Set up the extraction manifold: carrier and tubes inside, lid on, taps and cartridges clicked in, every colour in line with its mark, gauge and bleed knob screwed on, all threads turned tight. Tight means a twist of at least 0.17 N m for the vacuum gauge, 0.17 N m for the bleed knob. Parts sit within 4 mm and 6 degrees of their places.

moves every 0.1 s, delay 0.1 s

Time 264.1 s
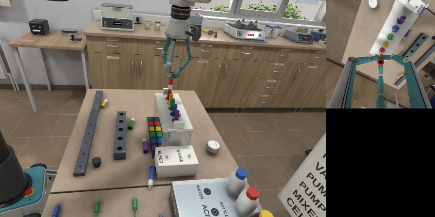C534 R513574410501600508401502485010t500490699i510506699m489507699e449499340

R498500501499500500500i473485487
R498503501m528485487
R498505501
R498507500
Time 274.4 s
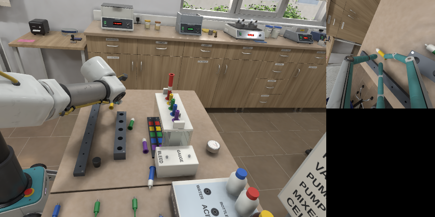C534 R449618428493574567508568427024t500481699i516509699m485509699e428539298

hold
R498503504
R498507508
R497514514
R497518518
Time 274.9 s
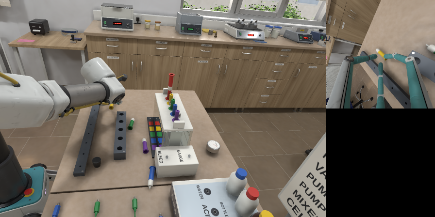C534 R449619429493573568508568427024t500481699i516509699m485509699e428541300

R496521519501500500500
R497521518
R497518513
R498513507
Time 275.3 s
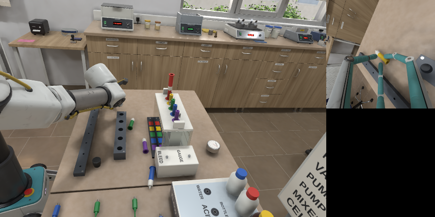C534 R449626435492573568508569428024t500481699i516509699m485509699e427546306

R498509503
R499506501
hold
hold
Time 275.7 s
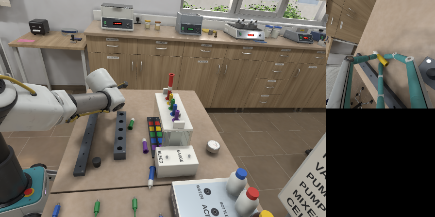C534 R449630437493573568508569428023t500481699i516508699m484508699e427548308

hold
Rt500502500i499500501m502501501
Rt500504500i497499501m504499501
Rt500504500i497499501
Rt500504500i496499500m505499500
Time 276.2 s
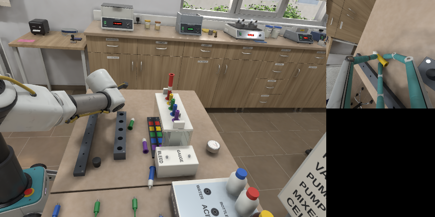C534 R449630437493573568508569428018t500484699i514507699m487506699e427548308

R498500501t500501500i498500500m502500500
Rt500504498i493498497m507497497
Rt500507497i490496496m510496496
R498497501i491496497
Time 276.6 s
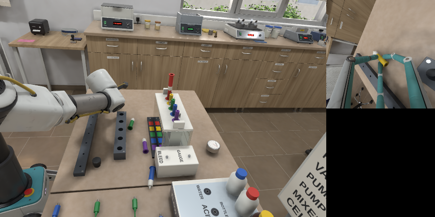C534 R449630437493573568508569428014t500486699i512506699m488506699e427548308

R498493500t500505499m509496497
R499483500
R499475500i491496497
R499474500
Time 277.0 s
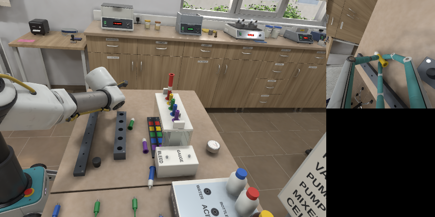C534 R449626436493573568508569428012t500488698i512505699m488505699e428546306

R498478501i491497497m510497497
R498485501
hold
Ri490497497
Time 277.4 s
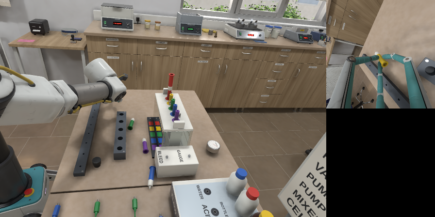C534 R448621437493573568508569428012t500488698i512505699m488505699e429543305

hold
Rt500502499i490498497
hold
Rm510498497
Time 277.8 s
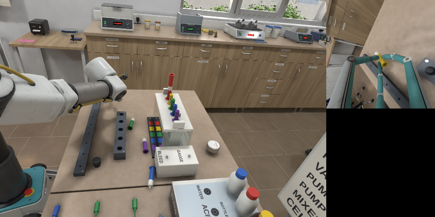C534 R449620437493573568508569428012t500488698i512506699m488505699e429543305

hold
R500494498496500501500e506491502
R503486493490501503500e514480505
R507475487482503506500e522466510
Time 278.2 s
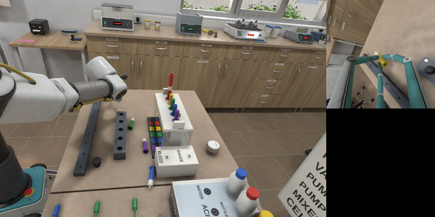C534 R449619436492575566507566425012t500488698i512506699m488505699e431540306

R511466479473505508500t500502500m510498497
R516463471466508509500
R519466465461509508500
R521474460460510507500
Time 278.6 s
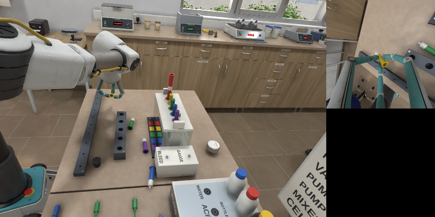C534 R453610425487591538495538408012t500488699i512506699m488505699e440526313

R523483456459511506500i491498497m509499497
R523490454459511504500t500501499
R523495453459511502500i492499498
R523497453459511500500
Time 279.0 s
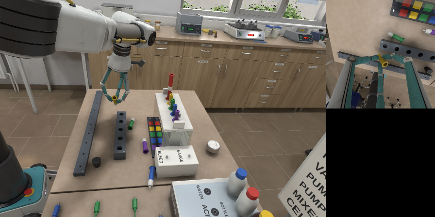C534 R461606407483599496482493402013t500488698i512506699m488506699e446516327

R523499453459511498500i490498497m510497497
R520503459463509497500t500502500i489497496
R514509470472506497500m511497496
R508512482482503498500m510498497
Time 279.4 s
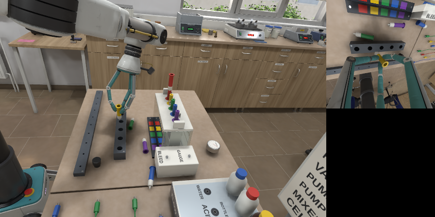C534 R468607391482589459471455415013t500488698i512506699m488506699e447514342

R503512491i490498497
R500508496
R498505499499500499500
Rt500501500
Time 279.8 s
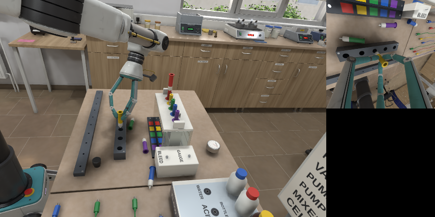C534 R469610388482586452470449419013t500488698i512506699m488506699e447516346

hold
hold
R499499501
Ri491499497
Rt500501500m509499497
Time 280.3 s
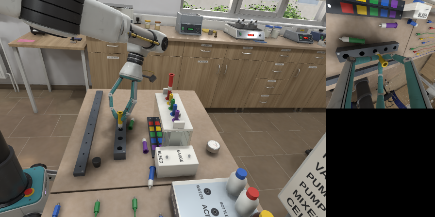C534 R469611388483586452470449419013t500488699i512506699m488506699e447516346

hold
R499501500501500500500
R499503500t500500499i492499498
R499505500501500499500m508499498
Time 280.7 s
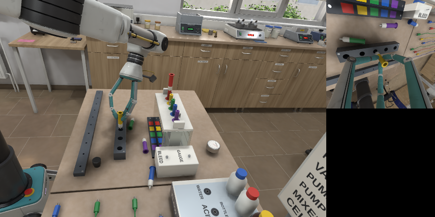C534 R469611388483586453470450419013t500488699i512506699m488506699e447516346

R499506500501500499500i491498497m509498497
R499506501t500502500i489497496m511498496
R498506500
R498506501i490498497m510498497
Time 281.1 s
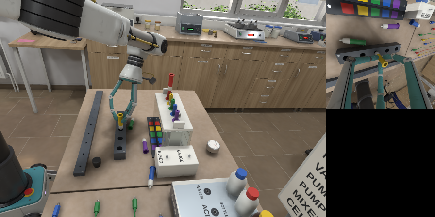C534 R469614388483587454469451419013t500488698i512506699m489506699e446517346

R498506500
R499506500
R499507500
R499507500
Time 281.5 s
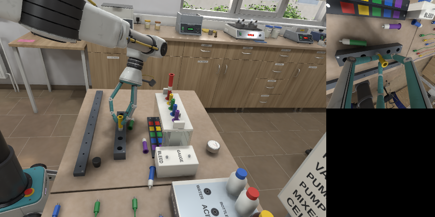C534 R469616388483587454469451419013t500488699i512506699m488506699e446518347

R498506501t500501500
R498506501
R499505501
R499503500
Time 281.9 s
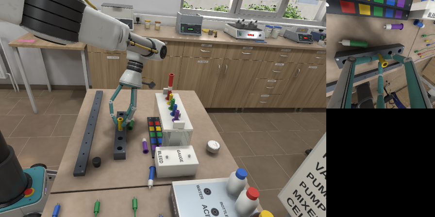C534 R469619388483587454469451419013t500488699i512506699m488506699e446520348

R499501500m510499497
hold
Ri491498497
Rt500500499
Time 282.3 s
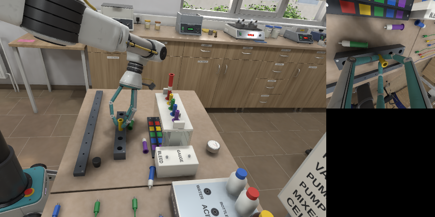C534 R469619388483587454469451419013t500488699i512506699m488506699e446520348

hold
Ri490498497
Rt500501500i492498498m508499498
Ri497499499m503500499
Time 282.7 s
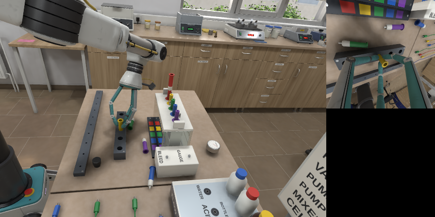C534 R469619388483587454469451419013t500487698i512506699m488506699e446520348

Rt500499500i501500500m499500500
Rt500498500i501501500m499501500
Rt500497500i501501500m499501500
Rt500497500i502502500m498502500
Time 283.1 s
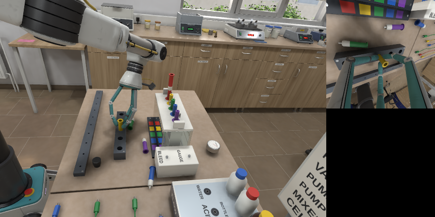C534 R469619388483587454469451419017t500486698i514507699m487507699e446520348

Rt500494501i505503500m495503500
Rt500494501i505503500m495503500
hold
Rt500498500i502501500m498501500
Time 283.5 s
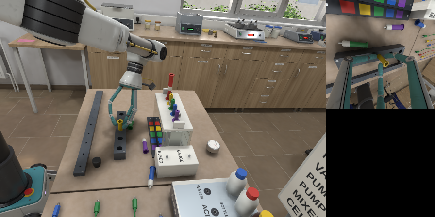C534 R469619388483587454469451419030t500479699i519510699m481510699e446520348

R499498501t500499500i501501500m499501500
R499492501503502498500
R499486501508504495500
R499480498516509490500
R497477494524513487500
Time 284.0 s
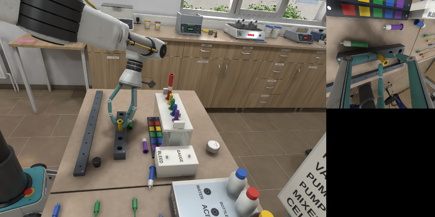C534 R469617389486591461463459417031t500478699i520511699m481511699e447518340

R496481491527515486500t500499500
R495487490527515488500
R495493493522513491500
R496496495517510494500
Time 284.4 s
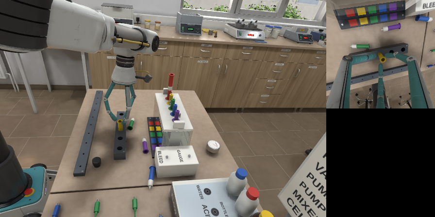C534 R469613387497600491446491417032t500477699i520511699m481511699e444515314

R497497498510506496500
R498499499505503498500
R499499501
hold
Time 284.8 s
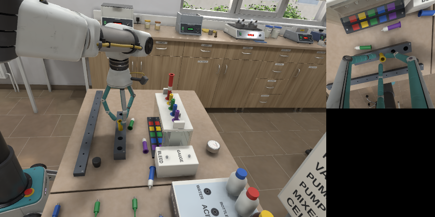C534 R469612387500600500441500419032t500477699i520511699m481511699e441515307

hold
hold
R498503499
R498508498
R498511498
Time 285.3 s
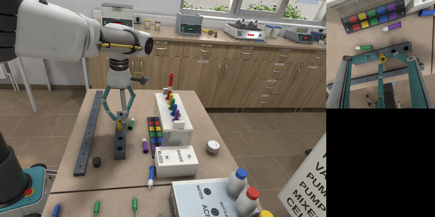C534 R469613387500600500441500419032t500477699i520511699m481511699e441515307

R499510498
hold
hold
R498500500
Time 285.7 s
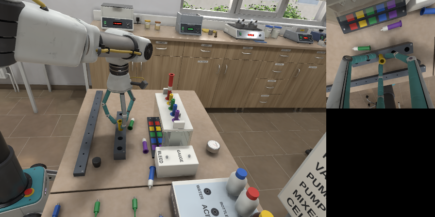C534 R469616387500600500441500419032t500477699i520511699m481511699e441516307

Rt500502500i498499500m502499500
Rt500504500i496498500m504498500
Ri496498500
Rt500504500i496498500m504498500
